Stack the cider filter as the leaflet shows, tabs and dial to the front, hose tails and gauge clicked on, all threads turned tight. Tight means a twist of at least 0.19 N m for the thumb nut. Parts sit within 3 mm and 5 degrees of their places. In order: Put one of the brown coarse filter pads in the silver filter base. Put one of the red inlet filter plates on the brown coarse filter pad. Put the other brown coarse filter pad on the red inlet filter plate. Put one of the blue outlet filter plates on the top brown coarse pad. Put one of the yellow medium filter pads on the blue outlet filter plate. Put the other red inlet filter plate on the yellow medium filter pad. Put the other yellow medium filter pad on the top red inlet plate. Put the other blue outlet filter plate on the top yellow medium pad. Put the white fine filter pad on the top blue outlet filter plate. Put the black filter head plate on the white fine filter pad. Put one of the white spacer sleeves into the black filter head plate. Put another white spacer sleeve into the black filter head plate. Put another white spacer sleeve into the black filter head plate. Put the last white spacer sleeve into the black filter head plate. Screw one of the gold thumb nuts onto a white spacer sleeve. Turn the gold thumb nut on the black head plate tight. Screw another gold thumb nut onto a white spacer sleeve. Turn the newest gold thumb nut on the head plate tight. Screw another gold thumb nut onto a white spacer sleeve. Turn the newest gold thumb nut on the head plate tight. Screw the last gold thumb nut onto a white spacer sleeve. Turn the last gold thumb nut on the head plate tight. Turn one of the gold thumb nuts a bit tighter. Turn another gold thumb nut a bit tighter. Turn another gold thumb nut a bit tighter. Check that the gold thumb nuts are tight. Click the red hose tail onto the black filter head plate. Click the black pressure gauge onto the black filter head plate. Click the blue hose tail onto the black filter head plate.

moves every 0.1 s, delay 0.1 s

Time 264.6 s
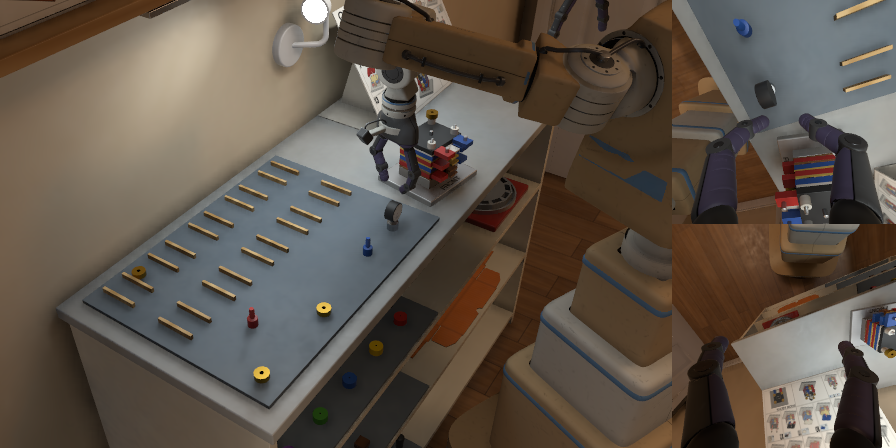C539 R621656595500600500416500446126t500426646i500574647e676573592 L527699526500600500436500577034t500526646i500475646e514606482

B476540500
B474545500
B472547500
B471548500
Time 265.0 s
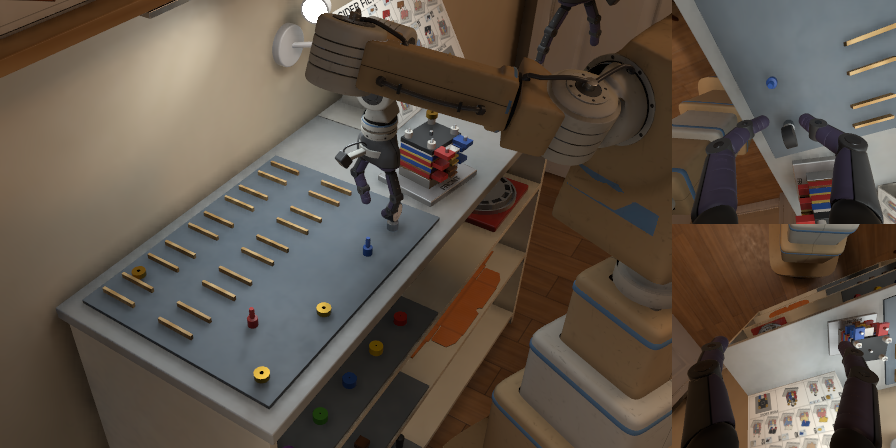C539 R611656576500600500416500446126t500426646i500574647e667573574 L517699507500600500436500577034t500526646i500475646e505606464

B471549500
B471550500
B472548500
B474543500
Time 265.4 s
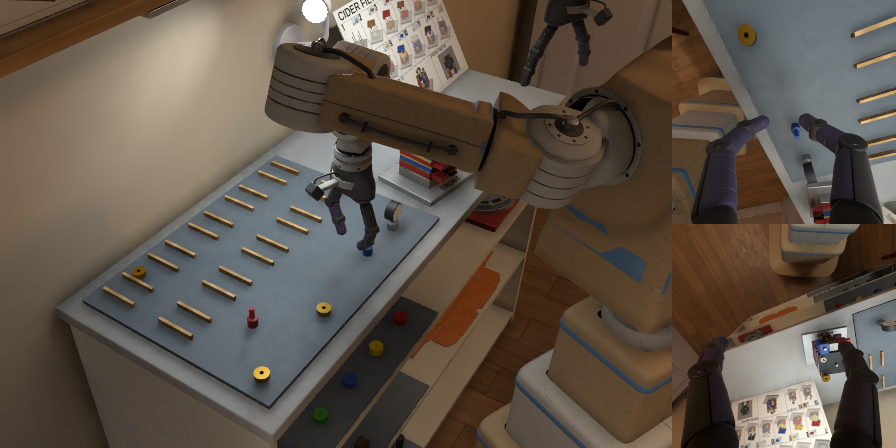C539 R598656551500600500416500446126t500426646i500574647e653573547 L504699483500600500436500577034t500526646i500475646e491606437

B476540500
B480534500
B484528500
B488521500
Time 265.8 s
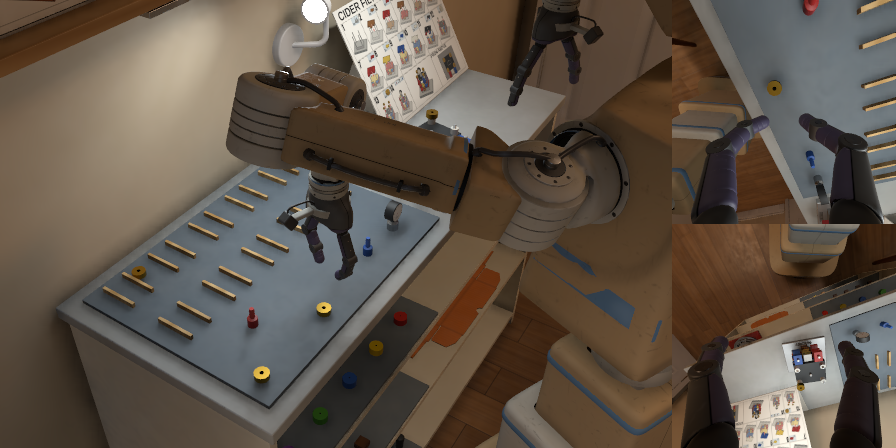C539 R591656537500600500416500446126t500426646i500574647e647573534 L497699468500600500436500577034t500526646i500475646e485606424

B492514500
B496506500
hold
hold
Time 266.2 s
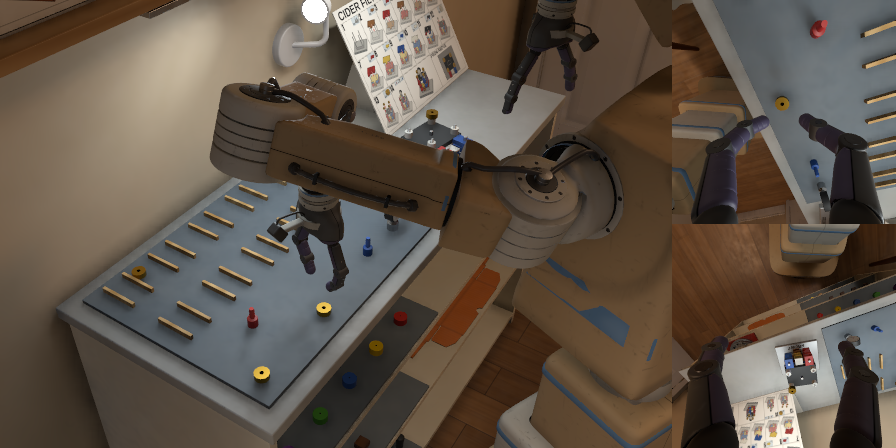C539 R589656532500600500416500446126t500426646i500574647e643573527 L495699463500600500436500577034t500526646i500475646e481606418

hold
hold
hold
hold
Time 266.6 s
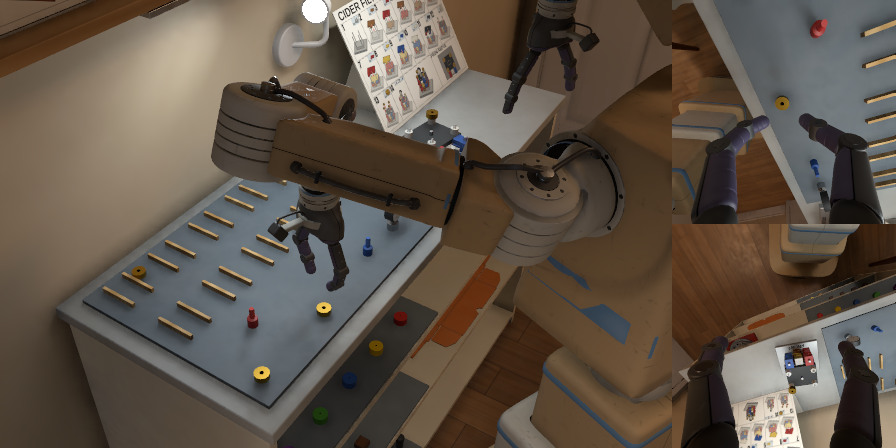C539 R589656532500600500416500446126t500426646i500574647e643573527 L495699463500600500436500577034t500526646i500475646e481606417

hold
L502504500
L502511499
L503521499
